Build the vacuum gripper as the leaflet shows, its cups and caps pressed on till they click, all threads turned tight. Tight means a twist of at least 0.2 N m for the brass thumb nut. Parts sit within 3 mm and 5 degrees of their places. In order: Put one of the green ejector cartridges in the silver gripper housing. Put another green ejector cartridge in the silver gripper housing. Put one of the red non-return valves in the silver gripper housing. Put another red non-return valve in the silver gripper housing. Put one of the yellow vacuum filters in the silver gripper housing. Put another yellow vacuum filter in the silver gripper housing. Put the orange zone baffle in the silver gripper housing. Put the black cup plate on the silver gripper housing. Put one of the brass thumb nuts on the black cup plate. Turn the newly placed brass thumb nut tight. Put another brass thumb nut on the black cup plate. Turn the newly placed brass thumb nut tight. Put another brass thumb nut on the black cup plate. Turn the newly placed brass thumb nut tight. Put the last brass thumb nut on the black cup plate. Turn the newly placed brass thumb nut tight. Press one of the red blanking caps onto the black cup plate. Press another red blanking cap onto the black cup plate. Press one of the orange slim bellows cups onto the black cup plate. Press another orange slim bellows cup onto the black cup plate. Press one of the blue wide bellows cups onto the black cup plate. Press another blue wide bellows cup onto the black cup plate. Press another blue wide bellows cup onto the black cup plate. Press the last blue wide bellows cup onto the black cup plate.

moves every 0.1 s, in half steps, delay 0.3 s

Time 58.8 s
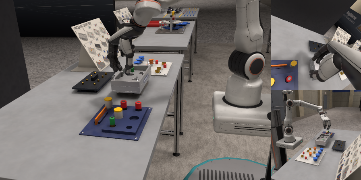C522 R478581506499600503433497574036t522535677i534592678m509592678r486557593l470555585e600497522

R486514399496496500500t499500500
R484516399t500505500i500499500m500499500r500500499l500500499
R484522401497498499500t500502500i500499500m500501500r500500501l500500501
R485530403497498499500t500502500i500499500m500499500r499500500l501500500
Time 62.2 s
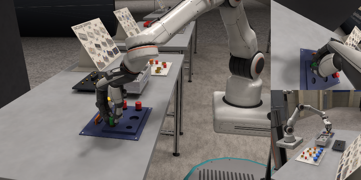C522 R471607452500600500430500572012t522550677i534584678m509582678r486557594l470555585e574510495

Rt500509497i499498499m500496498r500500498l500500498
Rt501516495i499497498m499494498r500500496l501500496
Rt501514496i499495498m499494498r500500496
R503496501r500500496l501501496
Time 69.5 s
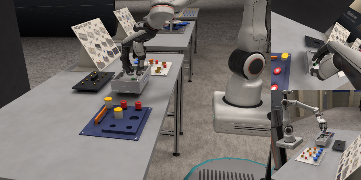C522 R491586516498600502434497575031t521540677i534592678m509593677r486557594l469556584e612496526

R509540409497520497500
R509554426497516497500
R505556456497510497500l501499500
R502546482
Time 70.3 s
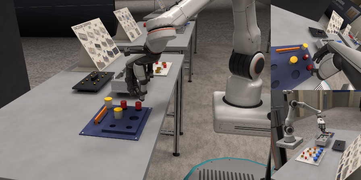C522 R494599483500600501456499590031t521540677i534592678m509593677r486557594l470555585e592499512

hold
R501514502
R500530504
R500532504
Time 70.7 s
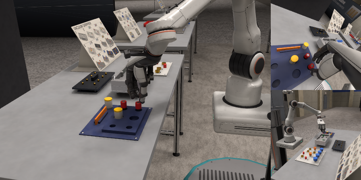C522 R494601482500600500456500590031t521540677i534592678m509593677r486557594l470555584e592499512

R501522502
R503510501
hold
hold
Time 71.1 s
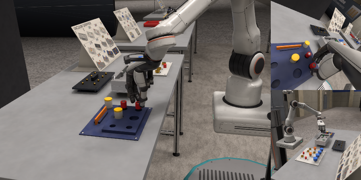C522 R494605483500600500456500590031t521540677i534592678m509593677r486557594l470555584e590500511

Rt500504500i500497500m500498501
Rt500506500i500495500m500496501
Ri500494500m500495500
Rt500505500i500494500m500494500
Rt500505500i500494500m500494500
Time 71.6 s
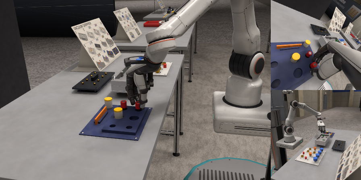C522 R494607483500600500456500590031t521540677i534592678m509593677r486557594l470555584e590500510

Rt500505500i500494500m500495500
Rt500500499i499499499m500494499
Rt501508497i499496498m500497498r499500499l500500499
Rt501515495i498493497m499495497r499500496l500501497
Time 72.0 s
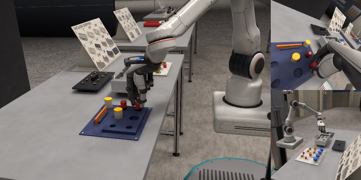C522 R494607483500600500456500590017t521547677i534585679m509586678r486557594l470555584e590500510

Rt501516496l501500496
R501496502r500500496l501501496
R501484502t501513497m500495498r500500496l501501496
R501470502r500501496
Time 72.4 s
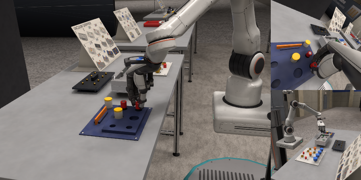C522 R494607483500600500456500590016t521547677i534584678m509584678r486557593l470555584e590500510

R501458504r500501496l501501497
R498450507500502500500r500501496l500501497
R495436526500506500500
R488430547500510500500t501514496m500494498r500501496l500501497
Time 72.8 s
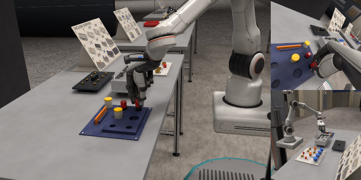C522 R494604483500600500456500590014t521548677i534584678m509584678r486557587l470557578e591500511

R482436571500514500500t502515495i498491497m500493497l500501497
R475452588500518500500t502517495m500492497r500501497
R472466598500520500500t502518494i498490497r499502498l500501498
R472478602502520499500
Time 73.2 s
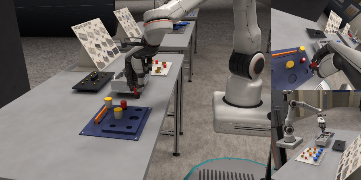C522 R493591488499600500460500591014t521548677i534584678m509584678r486558583l469558575e594498514

R471486605502522499500r499502499
R471492605502522499500
R472498602503522501500
R474504595503520501500
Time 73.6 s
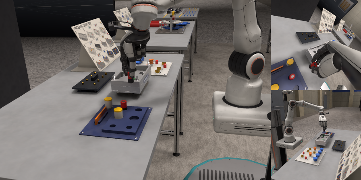C522 R486583508500600499473501596014t521549676i534584678m509584678r486560580l469559572e593498518

R480510578503516501500
R486516554503510501500
R492524531503506501500
R498528511
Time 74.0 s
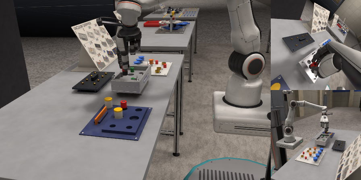C522 R480583529501600499489501599014t521549676i534584678m509584678r485561579l469559572e587499521

R502520499
Rt501512497i499492498m500494498
hold
Rm499494497
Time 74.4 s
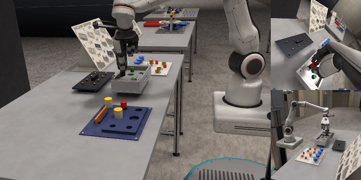C522 R477587537501600499494501600014t521549676i534584678m509584678r485561579l469559572e584500521

hold
R503498501503500501500
R503500501
R503510501503500501500
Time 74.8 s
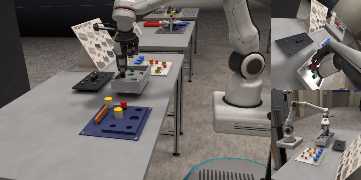C522 R477588537500600500494500600014t521548677i534584679m509584678r485561579l469559572e584500521

R503520501504500500500
R504524499
R503524501
R503522501
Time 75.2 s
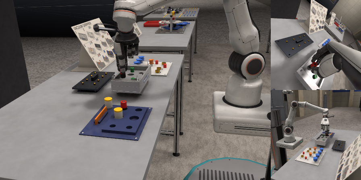C522 R477589537500600502494498600014t521548677i534583678m508584678r485561579l469559572e583500521

R503522501
R503520501
R503518501
R503510501
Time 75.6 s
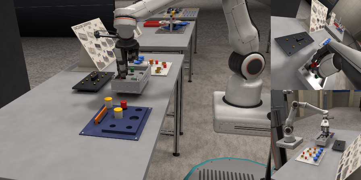C522 R477594537500600503494497600014t521548677i534583678m508584678r485561579l469559572e582501521

hold
R503500501t501514496
Rt501513496m500495498
Rt501510497i498495498m500497499
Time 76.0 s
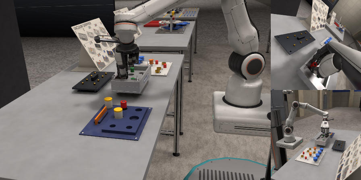C522 R478599537500600503494497600014t521548677i534583678m508584678r485561579l469559572e581501520

Rt500503499i499498499m500499499
Rt500499500i500501500m500501500
Rt500498500
Rt500498500i500502500m500502500
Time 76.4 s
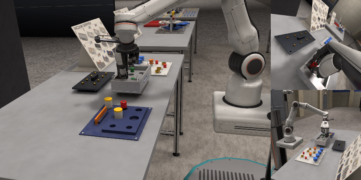C522 R478599537500600503494497600014t521548677i534584679m508584678r485561579l469559572e581501520

Rt500498500i500502500m500502500
Rt500496500i500504500m500504500
Rt501495500i500504500
Ri500504500m500501500
Rt501494501i501504500r501500500l499500500
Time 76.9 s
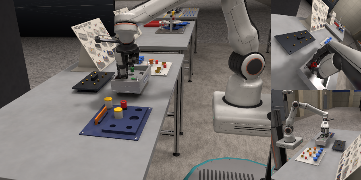C522 R478599537500600503494497600019t520546677i534586678m508587678r485561579l469559572e581501520

Rt500492501i500507500m500502500r501499502l500499502
R500494500t501491501r501496505l501496504
R500486500t501490501i500507500m500503500r500498509l501498506
R499472498t501490501i500505500r499499505l502497505
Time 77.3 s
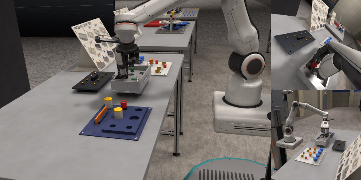C522 R478599537500600503494497600022t521545676i534589678m508589678r486561579l468559572e581501520

R500458496t501491501m501502500r499499503l501499507
R501450485500490500500i500498500r500500503
R503452467500478500500t500498500i500496500r500500503l500501504
R504466437500460500500t500505500r500500503l501500503
